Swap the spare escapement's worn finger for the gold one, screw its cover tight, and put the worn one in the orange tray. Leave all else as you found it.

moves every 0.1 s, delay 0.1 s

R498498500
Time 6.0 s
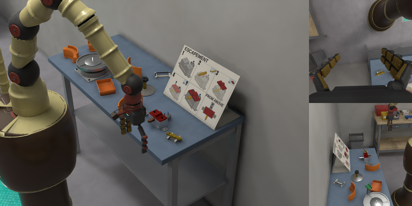C535 R481782582501600499447501585132e415637612

B501503500
B504512500
B507523499
B510535499
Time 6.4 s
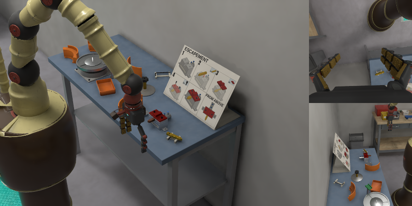C535 R479782588500600500447500585132e413637617

B514545499
B517553499
B518558498
B519562498
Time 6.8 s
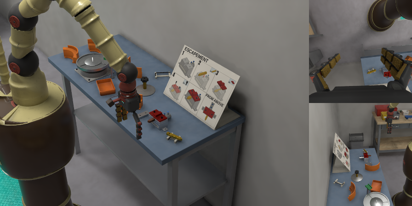C535 R473782612500600499447501585132e407637639

B519563499
R499499499 B519561499
B518557498
B516551498
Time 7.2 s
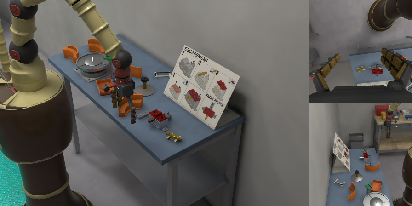C535 R467782634500600499448501585132e401637664

B513543499
B510533500
B506522500
hold
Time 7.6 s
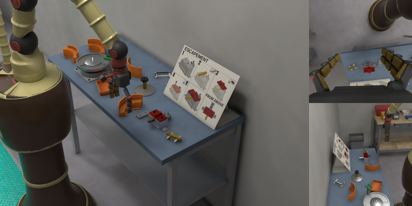C535 R462781650501600499448501585132e397637679

hold
hold
hold
hold
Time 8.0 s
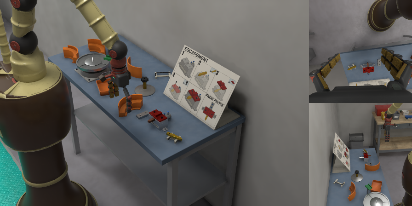C535 R463782648500600500448500585132e397637679

hold
hold
hold
hold
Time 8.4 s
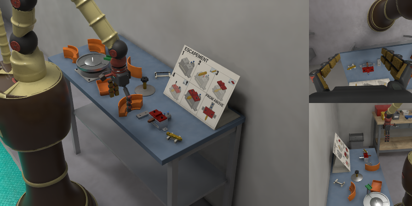C535 R463782649500600499448501585132e397637679

hold
R501500512500501500460
R504502526499501501460
R506504538498501502460
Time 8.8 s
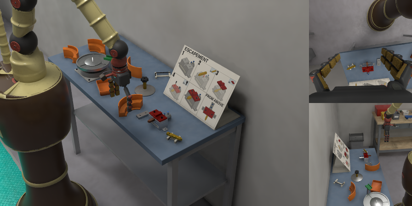C535 R464783656499600498449501586132e398637682

R508506546498502502500
R510508554498503501500
R512508559498503501460
R513508562497503501460
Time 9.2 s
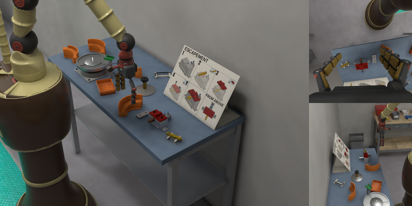C535 R470787680497600494453504588113e403639692

R513509563497503501460
R513509564497504500460
R513509564497504500460
R514508564497504499460
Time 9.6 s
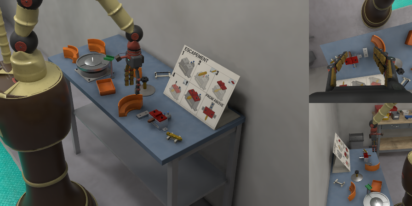C535 R476791707495599488458509590076e410643707

R514509564496503498460
R513509564496504498460
R513509564496504497467
R514508564496504497500
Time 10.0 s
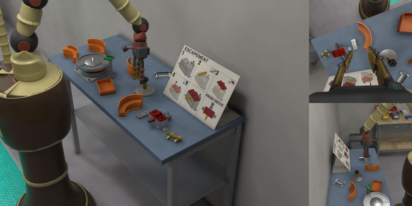C535 R482796735497598480463517591040e415650724

R515508564496504496500
R515509563496504495500
R514510563496504495500
R514509563497504495500
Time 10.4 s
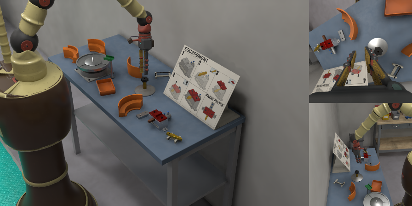C535 R489800763502596473471526592030e419661742

R514509563497504494500
R514509562497505493500
R515509562497505492500
R515509562498504491500
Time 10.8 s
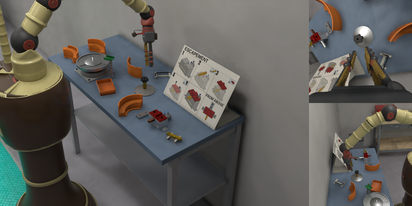C535 R495805791509594468480534592030e421675759

R515509562498504491500
R515509560499504491500
R514511555500504491500
R510519539500502493500
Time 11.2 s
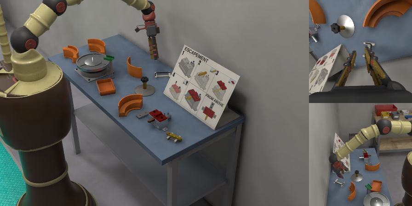C535 R501810817518592464491538592030e421694775

R505527521500501495500
R502527506
R501519499
R500508497
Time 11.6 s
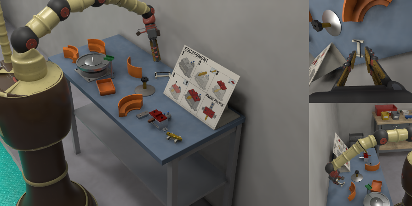C535 R502820821520591464492538592030e422706779

hold
hold
hold
R500499498
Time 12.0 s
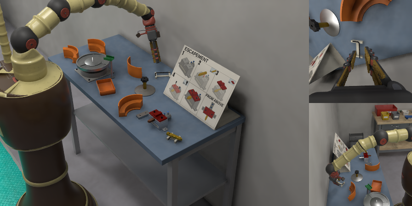C535 R502821821521591464492538592030e422706779

hold
hold
hold
hold
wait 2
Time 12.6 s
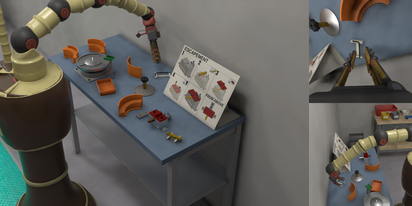C535 R502821821521591464492538592030e422707779

hold
R499497497
R498496497
hold
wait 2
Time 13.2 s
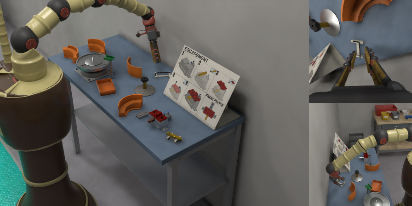C535 R502820820521591464492538592030e422706779

R500500497500500500492
R504507493501500499500
R507515489501500498483
R509521487500501498500
